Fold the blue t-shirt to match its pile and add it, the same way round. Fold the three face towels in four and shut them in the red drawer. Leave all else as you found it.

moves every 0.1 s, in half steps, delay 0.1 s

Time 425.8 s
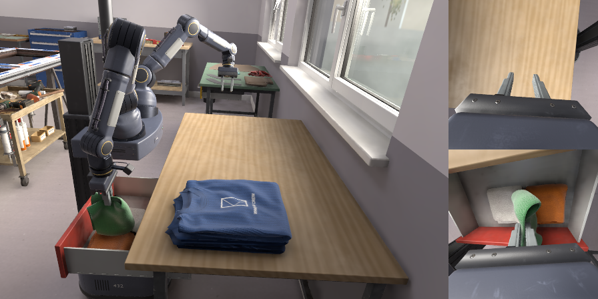C525 R412657464500598520498520402009e430529478 L510610682499591458400500502040e456526659

R497520483508500499500
R497518483506500499500
R497516483506500499500
R499516482
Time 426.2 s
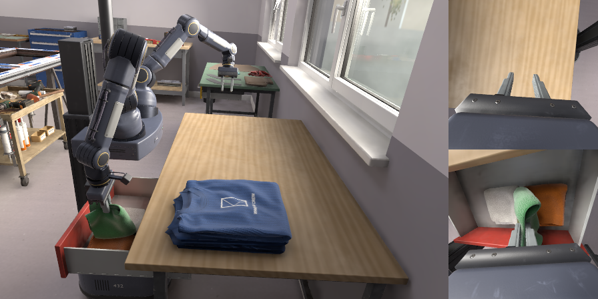C525 R411662460501597525498525403009e432535473 L510610682499591458400500502040e456526659

R498516479504500501500
R498514479506500501500
R498514479506500499500
R498516479
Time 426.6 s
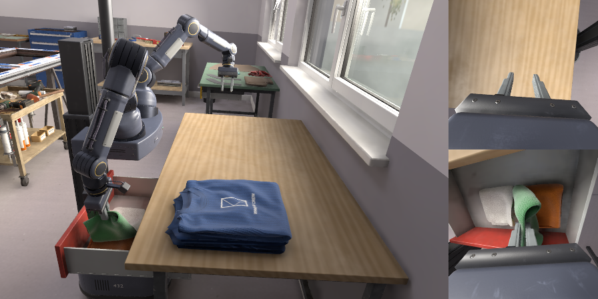C525 R411665456500596529498529404009e433541469 L509610682499591458400500502040e456526659

R498514477502500500500
R498514477
R498514477
R498514477
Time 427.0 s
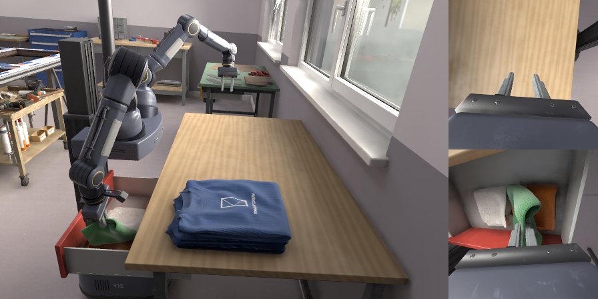C525 R411669450500595531498531405009e434547465 L510610682499591458400500502040e456526659

R498514479
R498516479498500500500
R500518480496500499500
R500520480496500499500
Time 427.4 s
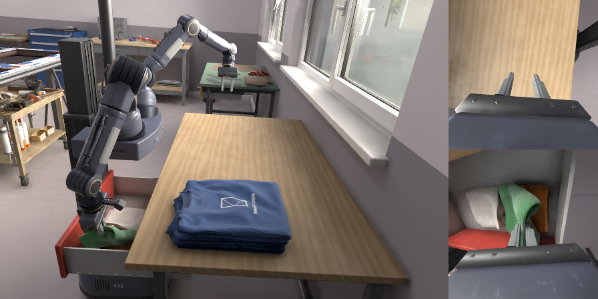C525 R411673446500595530498530405009e433550463 L509610682499591458400500502040e456526659

R498522479494500499500e506522491
R497522485494500499500e505520493
R497522491494500501500e501514494
R498526498492500501500e499514494
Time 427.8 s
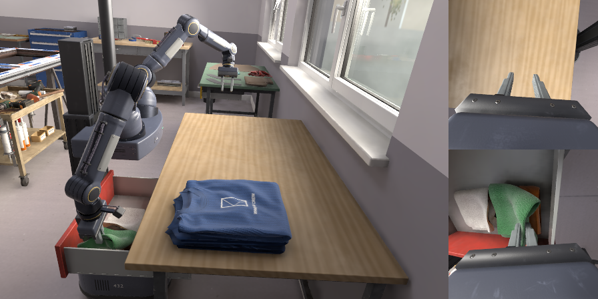C525 R411677441501596527498527404009e434555461 L510610682499591458400500502040e456525659

R498526500492500501500
R498522502494500499500
R500514500496500499500
R498506500
